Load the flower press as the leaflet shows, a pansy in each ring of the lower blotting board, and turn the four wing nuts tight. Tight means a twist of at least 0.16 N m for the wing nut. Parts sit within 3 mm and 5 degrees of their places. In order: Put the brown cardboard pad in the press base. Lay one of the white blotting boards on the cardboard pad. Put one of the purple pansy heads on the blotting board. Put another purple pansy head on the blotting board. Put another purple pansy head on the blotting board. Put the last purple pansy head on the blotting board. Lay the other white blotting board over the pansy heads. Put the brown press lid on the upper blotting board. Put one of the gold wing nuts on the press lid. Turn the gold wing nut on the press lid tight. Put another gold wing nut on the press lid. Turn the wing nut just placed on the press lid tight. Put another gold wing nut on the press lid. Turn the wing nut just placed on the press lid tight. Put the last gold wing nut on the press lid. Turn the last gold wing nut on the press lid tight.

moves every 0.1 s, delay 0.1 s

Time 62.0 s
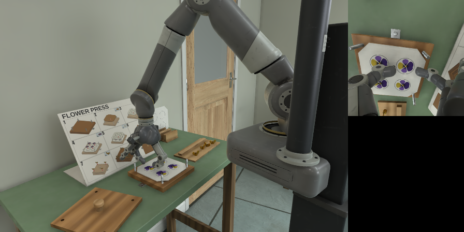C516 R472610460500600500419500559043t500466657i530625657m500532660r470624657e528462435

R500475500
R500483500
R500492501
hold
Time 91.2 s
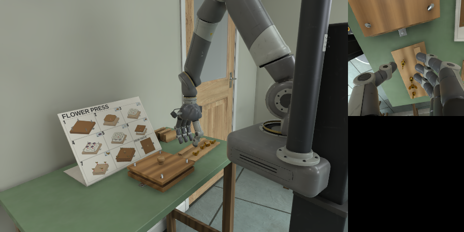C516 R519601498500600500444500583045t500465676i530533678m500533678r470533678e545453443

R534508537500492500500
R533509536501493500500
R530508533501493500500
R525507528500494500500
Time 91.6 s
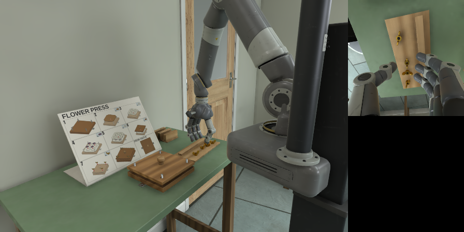C516 R535606516500600500433500574045t500465676i530533678m500533678r470533678e550457458

R519505519500496499500
R511503512
R505501505501499500500
hold
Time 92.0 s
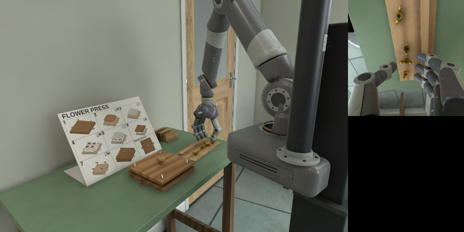C516 R541607522500600500430500571045t500465676i530533678m500533678r470533678e551459464

hold
hold
R500504500
R500509499500501500500
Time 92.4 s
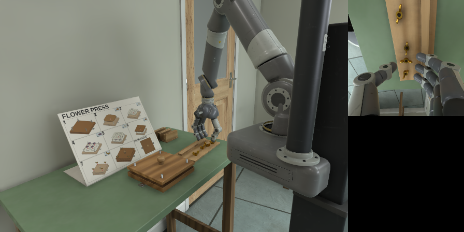C516 R541608522500600500430500571045t500465676i530533678m500533678r470533678e551459464

R500513499
R500514500
R500513500
R499510500
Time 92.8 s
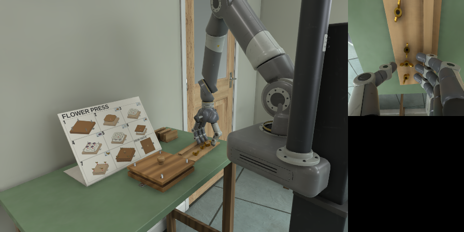C516 R541614522500600500431500572045t500465676i530533678m500533678r470533678e549462468

R500505500
hold
Re497501498
hold
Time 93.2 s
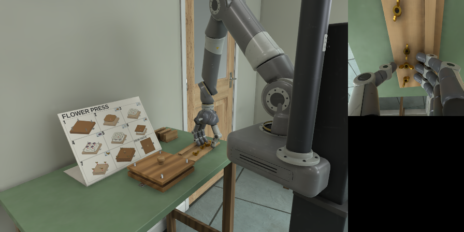C516 R541615522500600500431500572045t500465676i530533678m500533678r470533678e549463468

hold
Rt500504500i500496500m500496500r500496500
Rt500505500i500495500m500495500
Rt500505500m500495500r500496500
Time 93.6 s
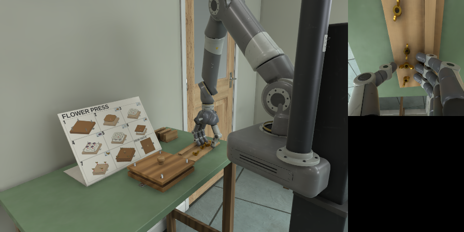C516 R541615522500600500431500572040t500467676i530530678m500531678r470530678e548463468

Rt500505500i500496500m500495500r500496500
Rt500502500i500499500m500499500r500500501
Rt500504499i500499500m500498499r500499500
Rt500507497i500498499m500496498r500498499
Rt500507498
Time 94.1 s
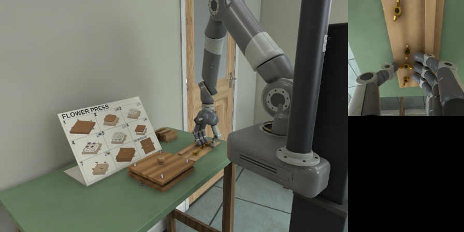C516 R541615522500600500431500572036t500470676i530527678m500529678r470528678e548463468

Rt500507498i500497499m500493499r500497499
hold
hold
Rm500491498
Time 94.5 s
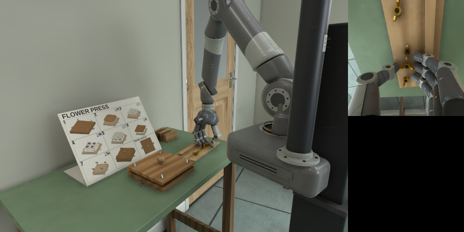C516 R541615522500600500431500572034t500473675i530524677m500530679r470525677e548463468

Ri500499500r500499500
R500499500
R500493500
R499486499
R493480496500503500500
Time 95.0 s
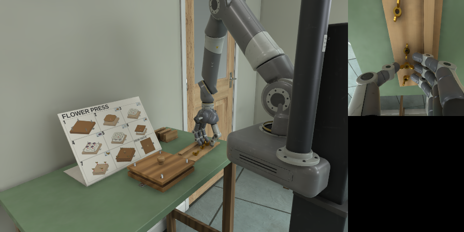C516 R541612521500600500431500572034t500473675i530523677m500530679r470524677e549462466

R485476491500508500500
R472481484500513500500
R463487478500516499500
R459491476499518499500
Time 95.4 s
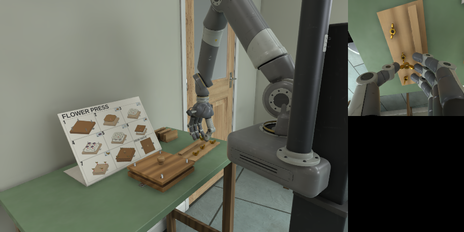C516 R529604515500600500445500583034t500473675i530523677m500530679r470524677e546458455

R459492477500518500500
R460492477500518500500
R459493476500518500500
R459495476499519500500
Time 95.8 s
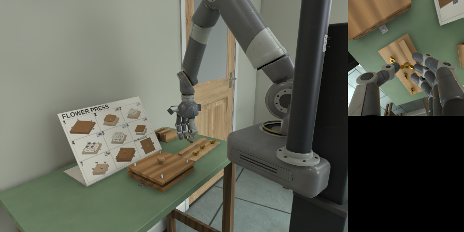C516 R511600504500600500470500596034t500473675i530523677m500530679r470524677e539457444

R459496477499519500500
R460497477500518501500e481506477
R460497476500518501500e481507476
R463498478500516500500e484507480
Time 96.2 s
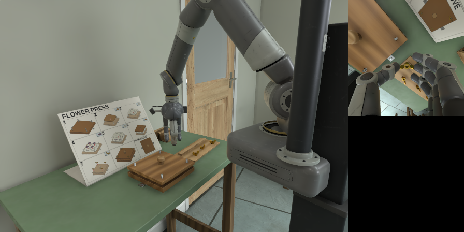C516 R493599493500600500499500600034t500473675i530523677m500530679r470524677e531460434

R468498482500514500500
R477499487500510501500
R486499492500506501500
R495500497500503500500
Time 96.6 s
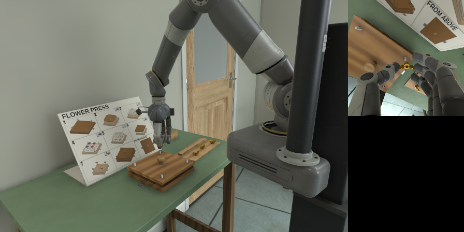C516 R483598487500600500516500599034t500473675i530523677m500530679r470524677e526462428

R499500499
hold
R500499500
R500500501
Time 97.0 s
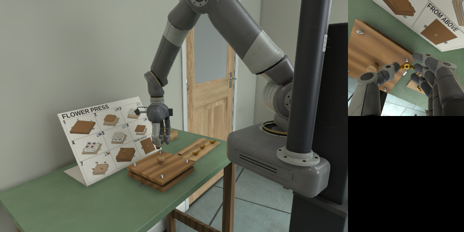C516 R482598486500600500516500599034t500473675i530523677m500530679r470524677e526463428

R500504501
R500507500
R500509500
R500509501
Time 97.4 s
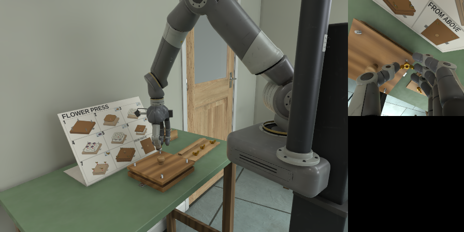C516 R482601487500600500516500599034t500473675i530523677m500530679r470524677e524464429

R500509500
R500508500
R500506500
R500504500t500504499m500490497
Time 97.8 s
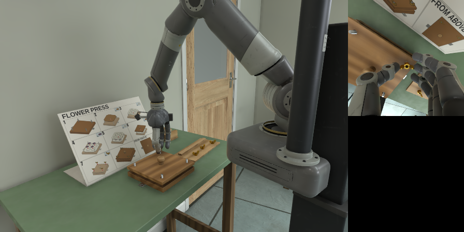C516 R482605487500600500516500599034t500473675i530523677m500530679r470524677e523466430

R500503500
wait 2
Rt500504499m500494498
Rt500501500m500498500
Rt500499500i500501500m500501500r500501500
Rt500498500i500503500m500502500r500503500
Rt500497500i500504500m500503500r500504500
Rt500496500i500505500m500504500r500505500
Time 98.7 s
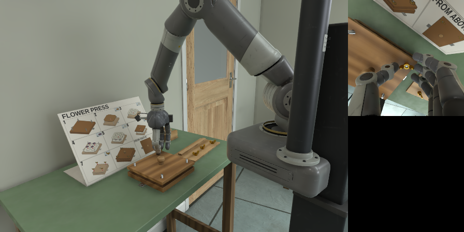C516 R482605487500600500516500599038t500470676i530526677m500531678r470526677e522466430

Rm500503500
Rt500497500i500505501m500501500r500504501
Rt500498500r500503501
Rt500498500i500503501m500499500r500503501
R502499500i500502500
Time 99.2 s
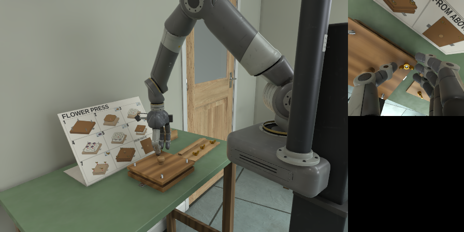C516 R482605487500600500516500599045t500466676i530531678m500534678r470531678e522466430

R507499502
R512500505i500501500
R512500509
R507499511
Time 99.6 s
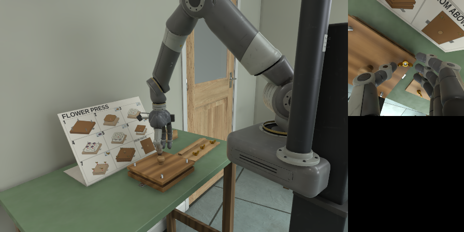C516 R486605488500600500516500599045t500465676i530532678m500533678r470532678e524465432

R497500505
R488500500
R482500502
R480500508
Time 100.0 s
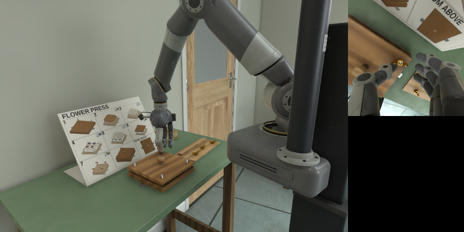C516 R483605490500600500516500599045t500465676i530533678m500533678r470532678e522467432

R486501516
R494500521
R504500522t500501500
R512500519t500502500
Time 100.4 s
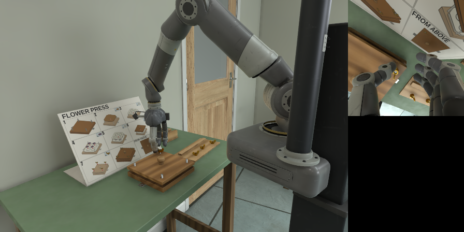C516 R478605497500600500516500599047t500463676i530533678m500533678r470532678e519470437

R519500512t500503500
R523500503
R521500492t500503500
R517500484t500502500
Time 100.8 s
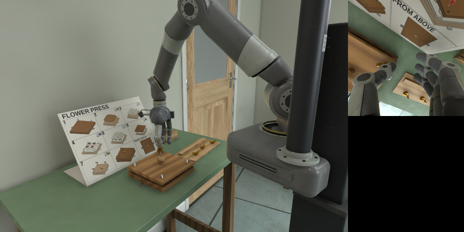C516 R486605501500600500517500599045t500465676i530533678m500533678r470532678e523467439

R508501478
R499501476t500499500
R489501480t500497500
R481501486t500496500
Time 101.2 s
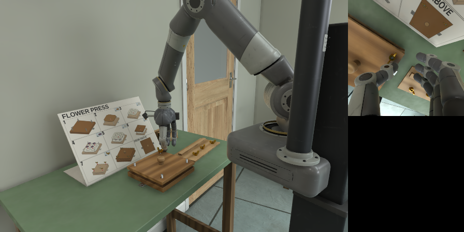C516 R488605493500600500517500599041t500469675i530533678m500533678r470532678e524465434

R478500496t500495500e488509493
R478500505
R483500514t500497501
R491500520
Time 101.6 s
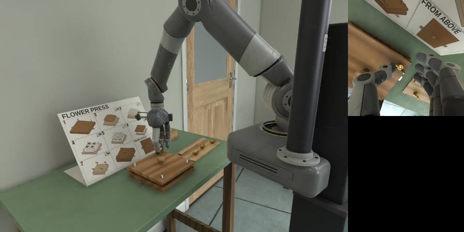C516 R479605492500600500516500599047t500463676i530533678m500533678r470532678e519469433

R502500522
R510500520t500502500
R517500513t500504499
R522500505
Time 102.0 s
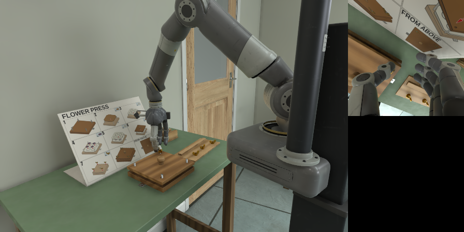C516 R481605501500600500516500599049t500461677i530533678m500533678r470532678e520470438

R524501494t500505499
R519500486
R510501479
R501501476
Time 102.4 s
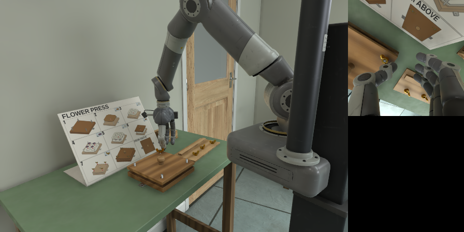C516 R489605498500600500517500599042t500468675i530533678m500533678r470532678e524466437

R491501479
R483500484t500497501
R478500493t500496501
R477500503
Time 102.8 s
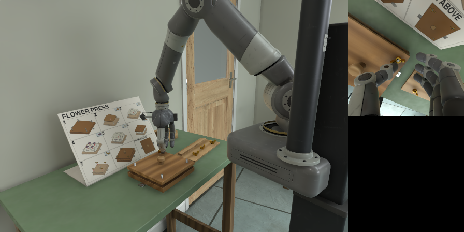C516 R485606490500600500516500599042t500468675i530533678m500533678r470532678e522466433

R482500513t500496500
R489500519t500498500
R499501521
R507500521
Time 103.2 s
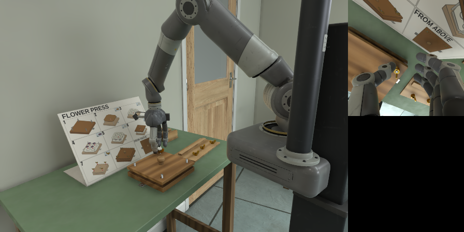C516 R478606496500600500516500599048t500461676i530533678m500533678r470532678e519470436

R516500515t500503500
R522500508t500504499
R523500497t500505499
R521500488
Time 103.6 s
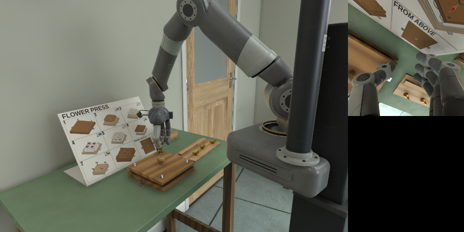C516 R485606501500600500517500599046t500463676i530533678m500533678r470532678e522468439

R513501480t500502500
R504501477
R493501478t500498501
R485500482e494503486
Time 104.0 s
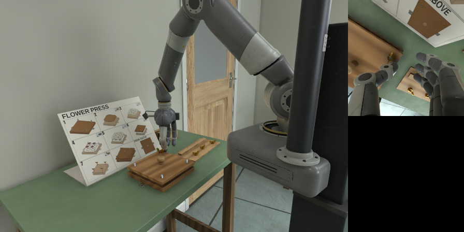C516 R489606494500600500517500599041t500469675i530533678m500533678r470532678e524465435

R479500490t500495501
R477501500
R481501511t500496501
R487500518t500498500
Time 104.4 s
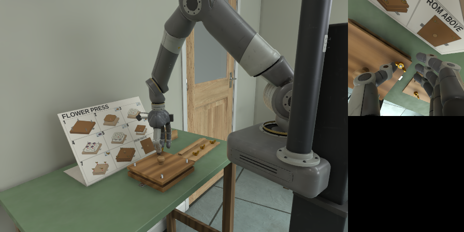C516 R480606491500600500516500599046t500464676i530533678m500533678r470532678e520469433

R497500521
R506500521
R515500516
R520500509t500504499
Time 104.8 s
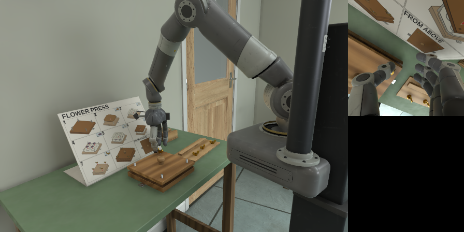C516 R479606499500600500516500599049t500461676i530533678m500533678r470532678e519471437

R522500500t500505499
R522500492
R516500485t500503500
R509501480
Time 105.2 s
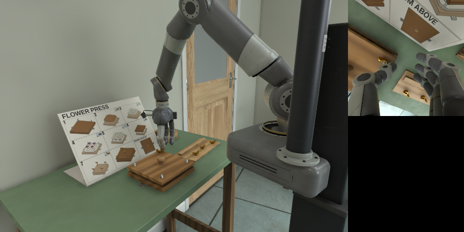C516 R488606500500600500517500599044t500466675i530533678m500533678r470532678e522468439

R501501479t500499501
R495500482t500497501
R490500487t500496501
R487500492t500496501
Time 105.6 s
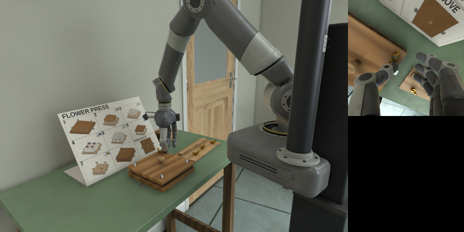C516 R489606492500600500516500599042t500468676i530533678m500533678r470532678e524465434

R487500497t500495501
R487500500t500494501
R487500501t500493501
R487500502t500492501
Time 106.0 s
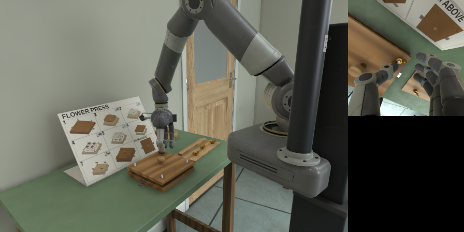C516 R486606491501600500516500599042t500468675i530533678m500533678r470532678e522466434

Rt500492501
hold
Rt500493501
hold
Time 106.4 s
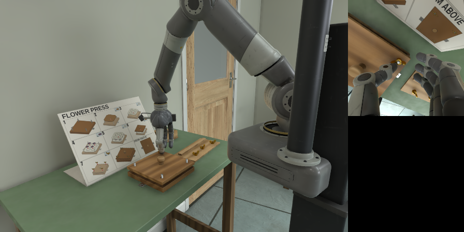C516 R486606492501600500514500599044t500466675i530533678m500533678r470532678e522467434

Rt500493501
hold
R490499499t500492501
R494499498
R499497496t500492502
R502489496
